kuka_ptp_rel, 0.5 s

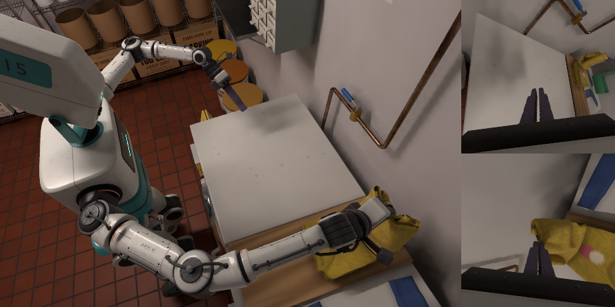R joints 101 53 -95 48 104 -46 -104, 748 -501 223, 79 8 -61, -60 -6 -79, 4. L joints 94 50 -94 91 115 -46 -141, 590 115 134, 33 -65 -68, -1 -73 69, 6. Torso joints 343. Base. Camera 333 -638 947, 13 57 -82, 92 -37 -11

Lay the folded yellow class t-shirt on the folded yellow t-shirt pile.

R: PTP_REL {A1 3.63, A2 8.64, A3 -5.12, A4 16.62, A5 -8.35, A6 2.46, A7 13.98}
R: GRIP(1.7)
L: PTP_REL {A1 0.16, A2 0.02, A3 0.04, A4 0.02, A5 0.05, A6 -0.14, A7 0.08}
L: GRIP(8.2)
SET_torso({t1 -1.4})
